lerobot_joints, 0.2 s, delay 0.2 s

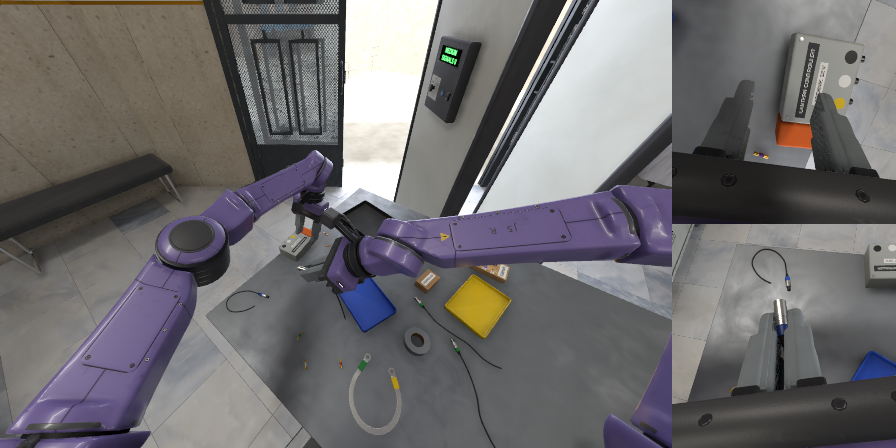R joints 135 36 58 130 96 22 14, 397 55 198, 24 72 -66, 95 -32 0, 9. L joints 97 1 72 38 63 123 142, 612 90 89, -18 17 -97, 51 86 6, 47. Torso joints 722. Base. Head 0 44. Camera 132 0 592, 72 0 -69, 0 -100 0
{"right_j1.pos": 134.9, "right_j2.pos": 35.9, "right_j3.pos": 57.8, "right_j4.pos": 130.1, "right_j5.pos": 95.7, "right_j6.pos": 21.9, "right_j7.pos": 14.2, "right_grip.pos": 9, "left_j1.pos": 96.7, "left_j2.pos": 0.8, "left_j3.pos": 72.3, "left_j4.pos": 37.5, "left_j5.pos": 63.2, "left_j6.pos": 122.9, "left_j7.pos": 141.6, "left_grip.pos": 50, "t1.pos": 722.0, "forward.pos": 0.0, "left.pos": 0.0, "turn_left.pos": 0.0, "pan.pos": 0.1, "tilt.pos": 44.0}

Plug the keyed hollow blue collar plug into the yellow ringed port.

{"right_j1.pos": 135.0, "right_j2.pos": 36.2, "right_j3.pos": 57.7, "right_j4.pos": 130.3, "right_j5.pos": 95.6, "right_j6.pos": 21.9, "right_j7.pos": 14.1, "right_grip.pos": 1, "left_j1.pos": 96.7, "left_j2.pos": 0.7, "left_j3.pos": 72.3, "left_j4.pos": 37.6, "left_j5.pos": 63.2, "left_j6.pos": 122.9, "left_j7.pos": 141.8, "left_grip.pos": 50, "t1.pos": 722.0, "forward.pos": 45.9, "left.pos": 0.6, "turn_left.pos": 0.8, "pan.pos": 0.1, "tilt.pos": 44.0}
